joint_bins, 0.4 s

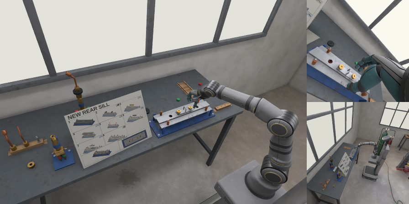R joints -28 12 -10 87 -20 49 37, 545 121 223, 1 0 -100, 98 -18 1, 45, tips 13 11 105, 19 68 105, 5 68 105. Torso joints 456. Base. Camera -41 746 960, 63 -39 -67, -48 -88 7

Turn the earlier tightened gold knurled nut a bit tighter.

done
